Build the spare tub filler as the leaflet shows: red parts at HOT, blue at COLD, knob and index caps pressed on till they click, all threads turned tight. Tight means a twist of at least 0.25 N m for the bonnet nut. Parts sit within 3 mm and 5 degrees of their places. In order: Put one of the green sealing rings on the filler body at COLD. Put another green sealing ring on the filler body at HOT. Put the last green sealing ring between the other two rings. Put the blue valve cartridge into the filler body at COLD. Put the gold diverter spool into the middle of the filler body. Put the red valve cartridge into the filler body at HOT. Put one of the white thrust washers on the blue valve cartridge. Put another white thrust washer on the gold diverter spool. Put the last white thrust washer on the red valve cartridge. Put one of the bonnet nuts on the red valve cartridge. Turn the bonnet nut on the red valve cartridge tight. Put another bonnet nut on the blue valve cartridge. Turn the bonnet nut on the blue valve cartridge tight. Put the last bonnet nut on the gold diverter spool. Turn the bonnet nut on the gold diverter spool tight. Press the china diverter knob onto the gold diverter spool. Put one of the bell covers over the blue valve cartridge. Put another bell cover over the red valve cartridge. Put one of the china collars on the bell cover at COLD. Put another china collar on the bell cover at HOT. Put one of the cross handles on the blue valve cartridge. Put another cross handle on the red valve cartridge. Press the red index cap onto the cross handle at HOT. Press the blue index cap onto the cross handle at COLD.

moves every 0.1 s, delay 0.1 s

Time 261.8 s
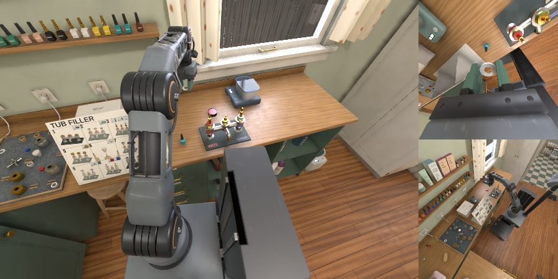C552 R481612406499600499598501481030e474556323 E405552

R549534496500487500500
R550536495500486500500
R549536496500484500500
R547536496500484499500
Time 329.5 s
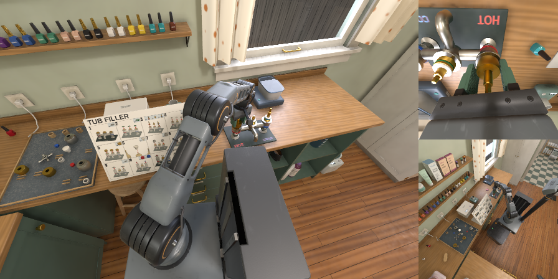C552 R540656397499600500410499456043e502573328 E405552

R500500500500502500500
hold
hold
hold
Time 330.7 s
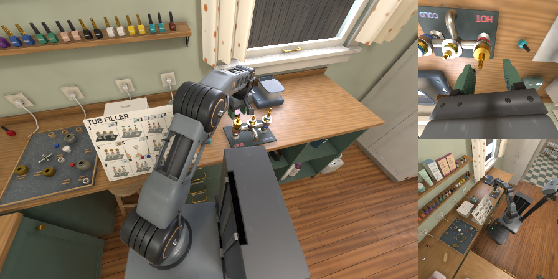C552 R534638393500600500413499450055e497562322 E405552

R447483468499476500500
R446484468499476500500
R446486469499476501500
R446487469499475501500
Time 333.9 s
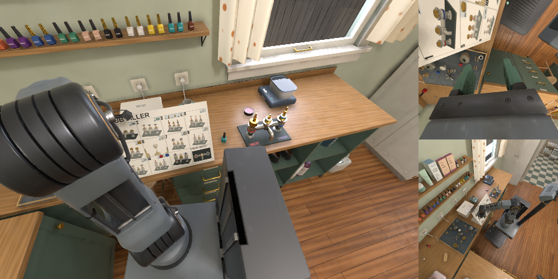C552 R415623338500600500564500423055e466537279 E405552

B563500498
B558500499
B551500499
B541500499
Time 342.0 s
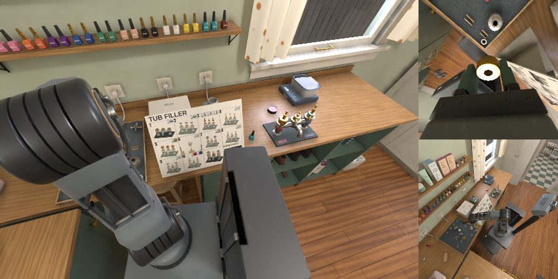C552 R422627343500600499536501593044e461537282 E405552

R526483499
R517489500499499499500
R508495500
R502498501
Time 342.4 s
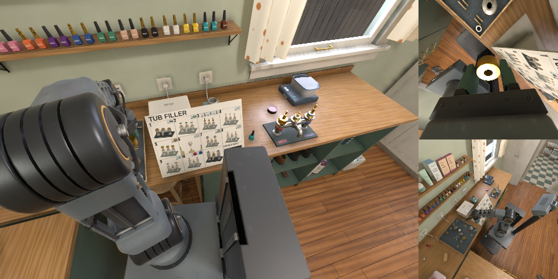C552 R432621342500600498534501594044e467536274 E405552

hold
hold
hold
B496500500
B487500500
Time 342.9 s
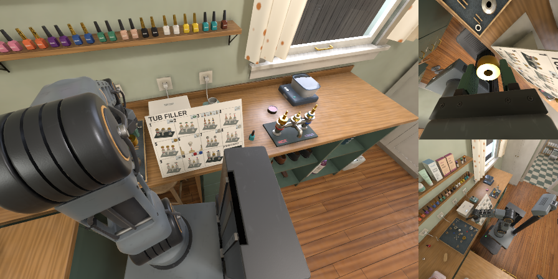C552 R432621342501600498534501594044e467536274 E405552

B477500500
B468500500
B460500500
B452500501
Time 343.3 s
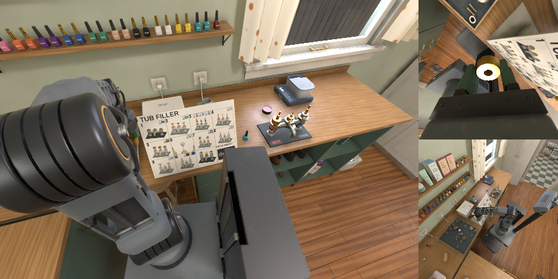C552 R432621342501600498534501594044e465536274 E405552

B445500501
B439500501
B435500501
B432500501
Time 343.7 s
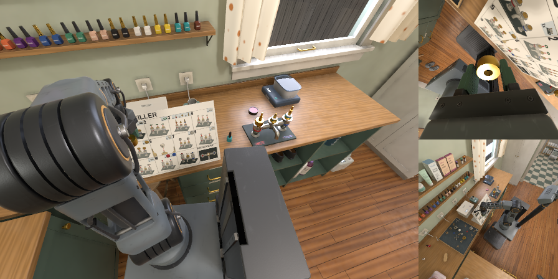C552 R432621342501600498534501594044e464536274 E405552

B430500501
B429500500
B429500500
B431500500
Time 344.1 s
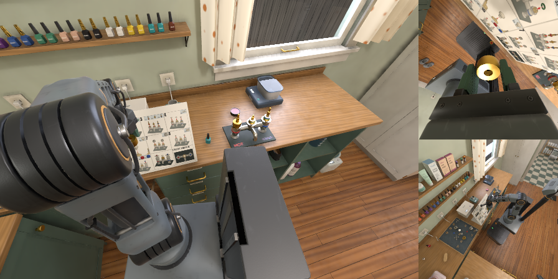C552 R432621342501600498534501594044e463536274 E405552

B436500501
B440500501
B447500501
B453500500
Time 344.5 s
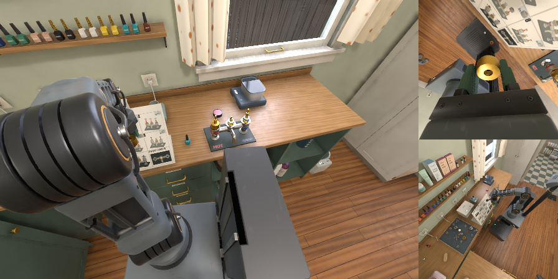C552 R432621342500600498534501594044e464536274 E405552

B461500500
B469500500
B479500500
B488500500
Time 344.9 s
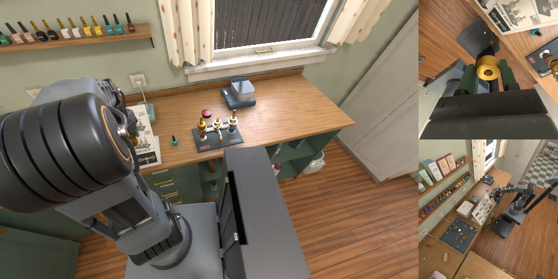C552 R432621342500600498534501594044e466536274 E405552

hold
hold
hold
hold
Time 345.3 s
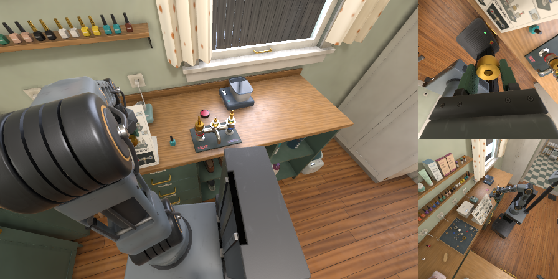C552 R432621342501600498534501594044e467536274 E405552

hold
R508502505
R519504512500499500500
R533507520500498500500
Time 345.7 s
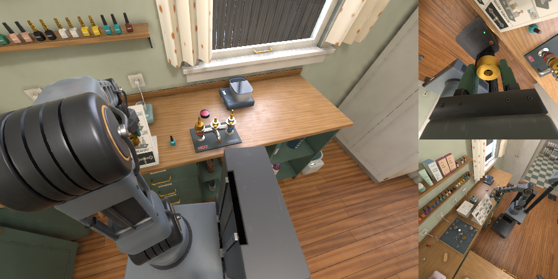C552 R435622344501600498534501594044e467536275 E405552

R543509527500497500500
R551510531500496500500
R556509533501496499500
R558508533501496499500
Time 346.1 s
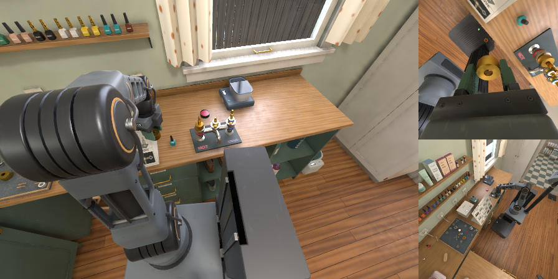C552 R454626355500600498529502596044e467537281 E405552

R558507533501496499500
R558507533500495499500
R559506532500495500500
R559506532501495500500
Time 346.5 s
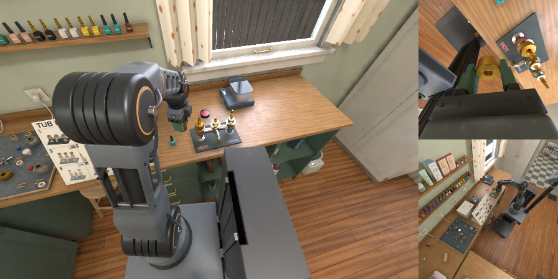C552 R478629369500600498523502597044e471539293 E405552

R559506532501495499500
R559506532501495499500
R558506532501495499500
R558507531501494499500
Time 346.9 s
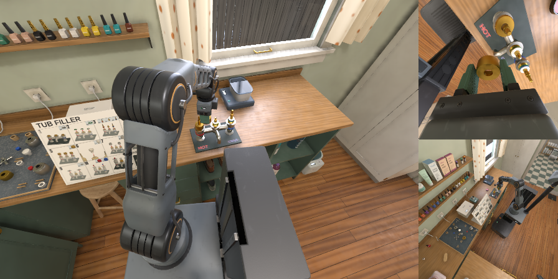C552 R504632382500600499516502599044e480546307 E405552

R556507530500494500500
R548507526500495500500
R540506522501496499500
R528504515501497499500
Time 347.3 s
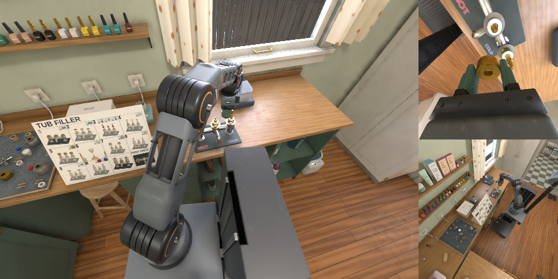C552 R525635393499600498508502600044e491558320 E405552

R517502510
R508500505
R502499502500499500500
hold
